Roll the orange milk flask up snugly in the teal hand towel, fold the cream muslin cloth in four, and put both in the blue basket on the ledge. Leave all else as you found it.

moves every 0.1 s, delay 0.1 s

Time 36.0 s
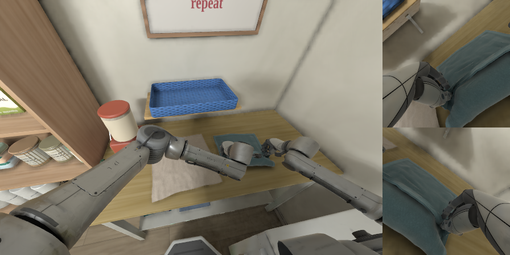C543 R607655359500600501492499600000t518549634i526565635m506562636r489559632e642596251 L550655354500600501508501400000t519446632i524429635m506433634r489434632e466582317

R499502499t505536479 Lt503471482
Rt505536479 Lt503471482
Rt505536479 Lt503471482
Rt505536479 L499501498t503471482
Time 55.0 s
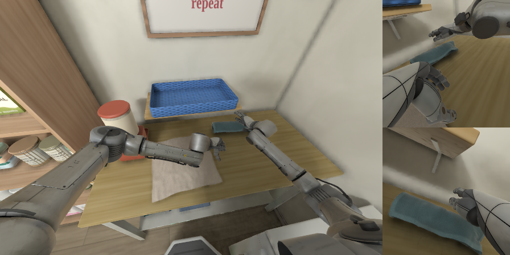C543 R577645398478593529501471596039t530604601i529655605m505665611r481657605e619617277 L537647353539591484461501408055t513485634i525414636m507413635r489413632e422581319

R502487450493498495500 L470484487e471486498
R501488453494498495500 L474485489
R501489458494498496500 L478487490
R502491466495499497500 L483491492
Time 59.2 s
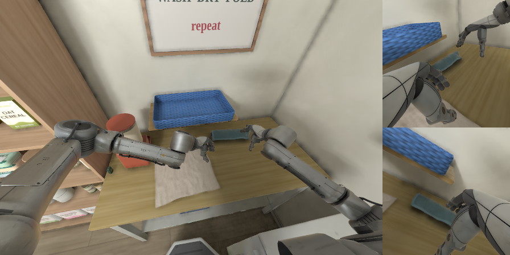C543 R580639373485597518497482598103t509490633i525613635m506613635r489613631e631610262 L523640347539591483461500408055t513485634i525414636m507413635r489413632e407575318

B494511498
B487525496
B480539495
B476547494
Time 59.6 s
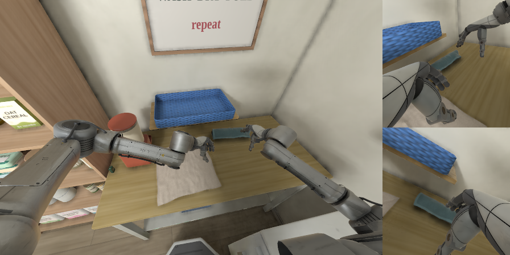C544 R578639372485597517496482598103t509490633i525613635m506613635r489613631e631610263 L522640347539591483461500408055t513485634i525414636m507413635r489413632e407575317

B475549494
B477546494
B482537495
B488523496
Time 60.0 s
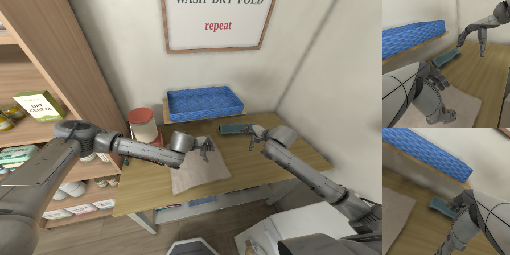C543 R581638373486597518496481598103t509490633i525613635m506613635r489613631e633610264 L524639348540590484461501408055t513485634i525414636m507413635r489413632e410575319

hold
hold
hold
hold
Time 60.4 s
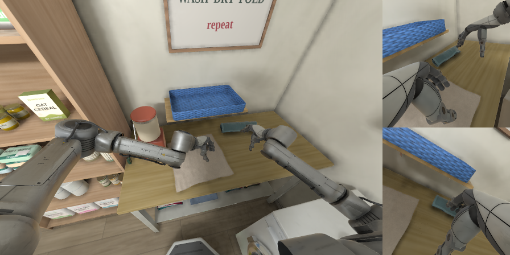C543 R579640373485597517497482598103t509490633i525613635m506613635r489613631e631610262 L523640348539591483461500408055t513485634i525414636m507413635r489413632e407575317

hold
hold
hold
hold
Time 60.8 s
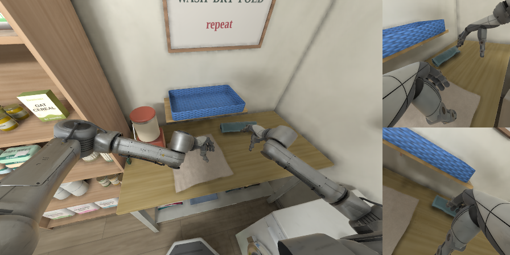C543 R580639373486597518496482598103t509490633i525613635m506613635r489613631e632610263 L523640348539590483461500408055t513485634i525414636m507413635r489413632e408575318

hold
hold
R492502501499499499500t500503501i500499500m500499500r500499500 L491505497500497502500
R484507503498497498500t501506501i500495501m500496500r500496500 L482511496500494504500
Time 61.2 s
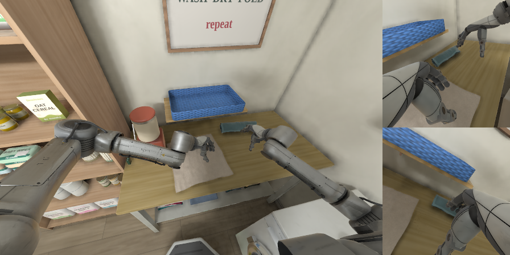C543 R578640373486597517496482598103t509490633i525612635m506613635r489613631e630610263 L522640347538591484462500408055t513485634i525414636m507413635r489413632e406575317

R475513507497496497500t501510501i500492501m500492500r500492500 L472520495501491506500
R468517510497495496500t502511500i500491500m500490500r500490500 L465527494501488508500
R462520512496494495500t502510500i500490500m500489500r500489500 L459532493501486509500e487517488
R459522513495493494500t502509500i500490500m500489500r500489500 L457534493501485510500e489515489
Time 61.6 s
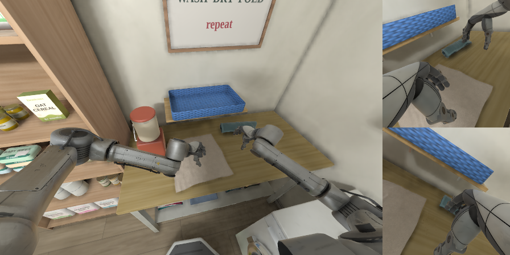C543 R567647377490599511488488599083t511503634i525601636m506602635r489602631e624614273 L509651346531595491478498403055t513485634i525414636m507413635r489413632e401582313

R458523514495492495500t502509500i500490500m500489500r500489500 L457533498500484511500
R458524513495492495500t502510500i500489500m500489500r500489500 L458530506500484511500
R460527512496493495500t500504500i500499500m500499500r500496500 L461524517501484511500
R464530512496494495500t501517499i499492500m500496500r500496500 L463521525501484512500e506502502
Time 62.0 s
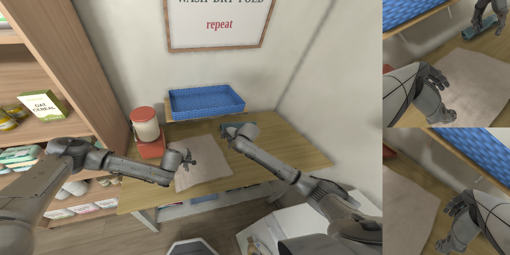C543 R550658383497600503477497597061t512513634i525590636m506590635r489590631e612618287 L491664349518598497501496400055t513485634i525414636m507413635r489413632e398588309

R479537508498495497500t500499500i500498500 L465518531501484512500e510498506
R494542503499497499500t500501500i500496500m500495500r500497500 L466517533501484511500e513501506
R503541499t499495500 L472523527501487509500e514509502
R503534498 L481529519501491507500e516515500
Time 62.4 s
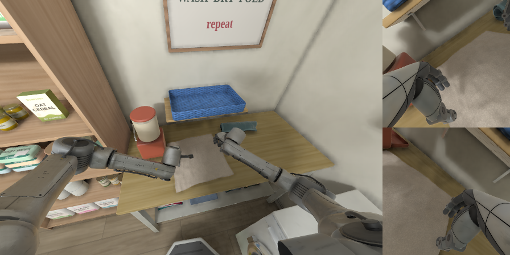C543 R545675385500600499472501596055t513516634i525587636m506587635r489587631e604622288 L477673362503600500523499403055t513485634i525414636m507413635r489413632e402589310

R501525498 L490529509501495504500e514516498
R500517498 L496523503
R500511499 L499516500
R499509499 L500511499500500500500
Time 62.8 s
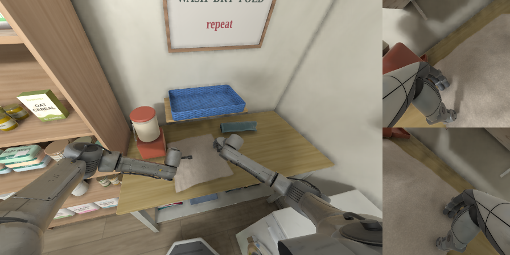C543 R546684385500600500472500596055t513515634i525587636m506587635r489587631e602625287 L474683365500600500527500404055t513485634i525414636m507413635r489413632e407594309

R499505499 L500506498
Ri500501500
hold
Rt500499500 Lt500501500
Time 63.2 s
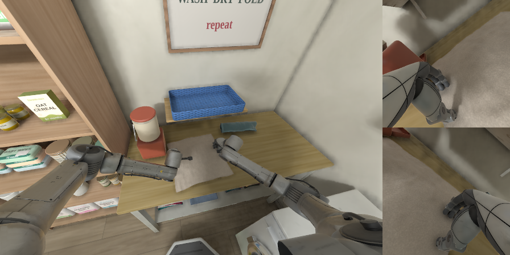C543 R546684386500600501472499596054t513515634i525586636m506586635r489587631e601625288 L474684365500600501527501404055t513484634i525413636m507413635r489413632e407595310

L499503499t500501500
R500502498 L499502499
R500501498t500501500i500498500m501499500r500498500 Lt500498500i500502500m500501500r500502500
Rt501505500i500495500m500496500r500495500 L499501499t501495500i500505500m500505500r500505500
hold
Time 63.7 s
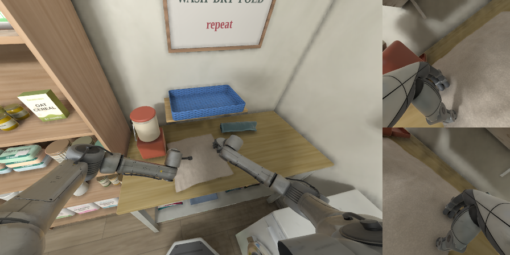C543 R546684386500600500472499596053t513515634i525585635m507585635r489585631e601625287 L474684365500600500527501404053t513484634i525415635m507415635r489415632e407595309

Ri500495500m500495500r500495500 Li500505500m500505500r500505500
Rt501504500i500495500m500496500r500495500 Lt501496500i500505500m500505500r500505500
Rt501504500i500495500m500496500r500495500 Lt501496500i500505500r500505500
Ri500495500m500496500r500495500 Lt501496500i500505500m500505500r500506500
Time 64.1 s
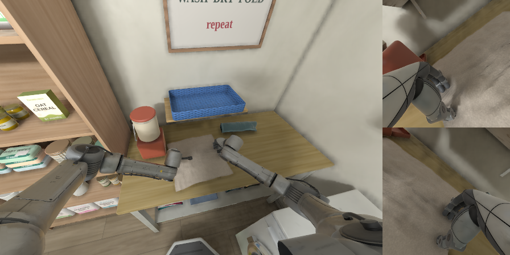C543 R546684386500600500472499596044t514520634i525581636m506580635r489579631e601625287 L474684365500600500527501404043t514480634i525419636m507421635r489421632e407595309

Rt501504500i500495500m500496500r500495500 Lt501496500i500505500m500505500r500506500
Ri500495500m500496500r500495500 Lt501496500i500505500r500506500
Rt501504500i500494500m500496500r500495500 Lt501496500i500506500m500505500r500506500
Rt501504500i500494500m500496500r500495500 Lt501495500i500506500m500505500r500506500
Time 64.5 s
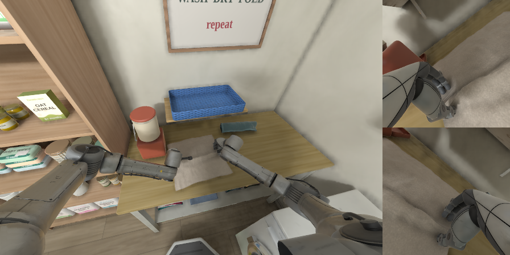C543 R546684386500600501472499596036t514523634i525576636m506575635r489573631e601625287 L474684365500600501527501404035t514476634i525424636m507426635r489429632e407595309

Ri500494500m500496500r500495500 Li500506500r500506500
Rt501504500i500494499m500496500r500495500 Lt501495500i500506500m500505500r500506500
Rt501504500i500494499m500496500r500495500 Lt501495500i500506500m500505500r500506500
Ri500494500m500496500r500495500 Lt501495500i500506500r500506500
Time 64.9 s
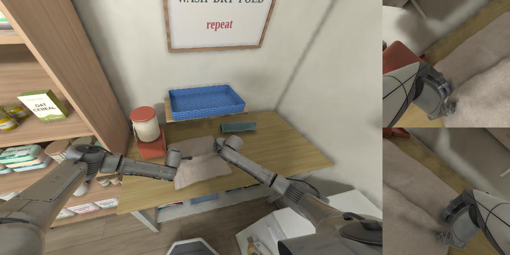C543 R546684386500600500472500596026t515527634i525569635m506570635r489566631e601625287 L474684365500600501527501404023t515471634i525430636m507433635r489436632e407595309

Rt501504500m500496500r500495500 Lt501495500i500507500m500505500r500506500
Rt501504500i500496500m500496500r500495500 L500502498t501495500i500507499m500505500r500506500
Rt501504500i500495500m500496500r500495500 Lt501495500i500507499m500505500r500506500
Rt501504500i500495500m500496500r500495500 Lt501495500i500506500m500505500r500506500
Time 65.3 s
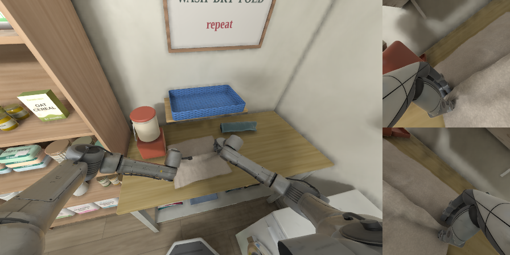C543 R546684386500600500472500596018t515530634i525564635m506565635r489560631e601625287 L474684365500600500527501404011t516465634i525438635m507439635r489443632e407595309

Rt501505500i500495500m500496500r500495500 Lt501495500i500505500m500505500r500505499
Rt501505500i500495500m500496500r500495500 Lt501495500i500505500m500505500
Rt501505500i500495500m500495500r500495500 Lt501495500i500506500m500505500
Rt501505500i500494500m500495500r500495500 Lt501494500i500505500m500505500r500501500
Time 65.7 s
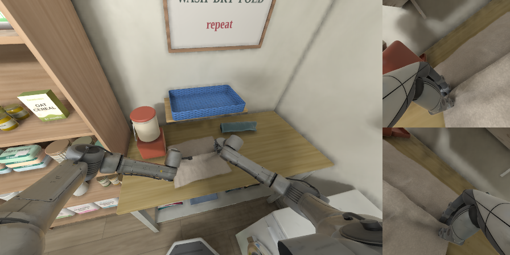C543 R546684386500600500472500596008t516535634i525559636m506560635r489554632e601625287 L474684365500600500527500404001t517461635i525444636m507444635r489448631e407595309

Rt501505500i500494499m500495500 Lt501494500i500505499m500505500
Rt501505500i500494499m500495500 Lt501493500
Rt501505500m500495500 Lt501489497i498506498m500503499
Rt501506500i499497499m500495500 Lt503473490i495515494m499509496
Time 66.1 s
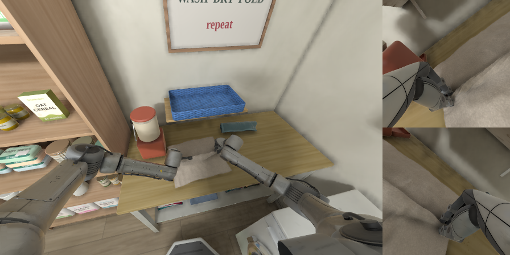C543 R546684386500600500472500596000t516538635i526554636m506555636r489551632e601625288 L474684365500600500527500404000t517460636i526446636m507447636r489449631e407595309

Rt501508498i498496499m500498499 Lt505459480i493522489m498513493
Rt503524491i496487494m499493496 Lt506456477i493525487m498514492
Rt505537482i494479490m499489494 Lt506457477
Rt506541478i493478488m499488493 Lt506457477i493524488
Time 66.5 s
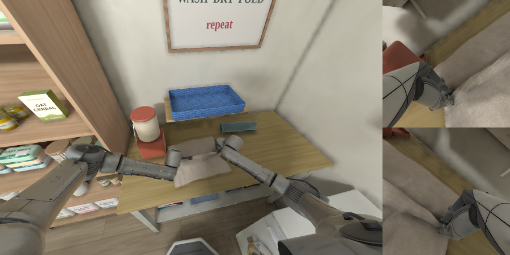C543 R546684386500600500472500596000t517540635i525552635m506553635r489551632e601625288 L474684365500600500527500404000t517459635i526447635m509447636r489449631e407595309

Rt505541479 Lt506457477
Rt505540479 Lt506457477i492523488
Rt505539480i492478489 Lt506457477
Rt505538480 Lt506457477
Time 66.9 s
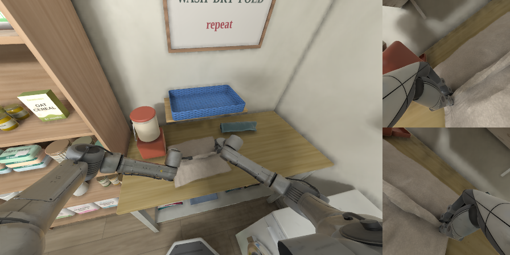C543 R546684386500600500472500596000t517542634i526553635m506552635r489551632e601625288 L474684365500600500527500404000t517459635i526447635m508447636r489449631e407595309

Rt505539480 Lt506457477
R499500499t505539479 L499501498t506457477
R499495499t505539479 L499496498t506457477
R499488499t505539479 L499489499t506457477
R499479499t505539479 L500479499t506457477e496487505
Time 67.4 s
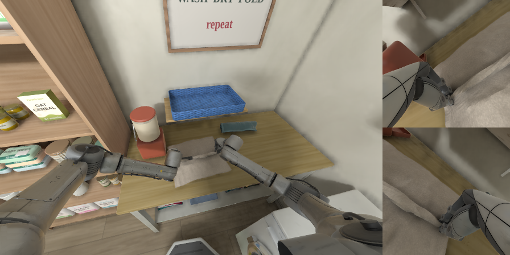C543 R546683385500600500472500596000t517542634i526553635m506552635r489551632e602624287 L474683365500600500527500404000t517459635i526447635m508447636r489449631e406594309

R498473498t505539479 L501474498t506457477e495483506
R499475498t505539479 L501475499t506457477e496485506
R499481499t505539479 L500481499t506457477e497490504
R499490499t505539479 L500490499t506457477
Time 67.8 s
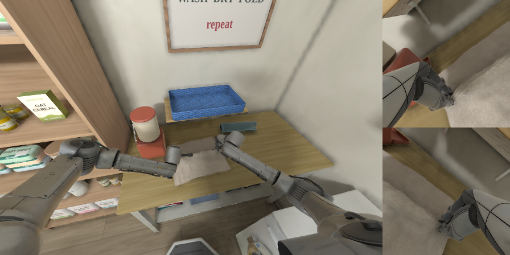C543 R545673385500600500472500596000t517542634i526553635m506552635r489551632e605622289 L475673365500600500527500404000t517459635i526447635m508447636r489449631e404588311

Rt505539479 L499496499t506457477
Rt505539479 Lt506457477
Rt505539479 Lt506457477
Rt505539479 Lt506457477
